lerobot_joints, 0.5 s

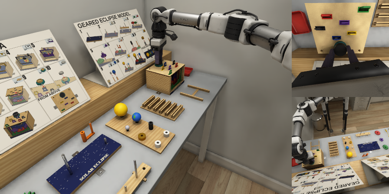R joints 44 89 -86 54 -93 92 168, 884 -202 890, 2 0 -100, -37 93 0, 38. Torso joints 616. Base. Camera 281 491 1260, 60 -58 -55, -71 -70 -4
{"j1.pos": 44.4, "j2.pos": 89.2, "j3.pos": -85.7, "j4.pos": 54.0, "j5.pos": -93.1, "j6.pos": 92.2, "j7.pos": 167.9, "grip.pos": 35, "t1.pos": 616.3, "forward.pos": 0.0, "left.pos": 0.0, "turn_left.pos": 0.0}

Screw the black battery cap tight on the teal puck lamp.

{"j1.pos": 44.3, "j2.pos": 89.4, "j3.pos": -85.7, "j4.pos": 53.6, "j5.pos": -92.8, "j6.pos": 92.6, "j7.pos": 168.2, "grip.pos": 53, "t1.pos": 616.1, "forward.pos": -0.2, "left.pos": 0.0, "turn_left.pos": 0.0}
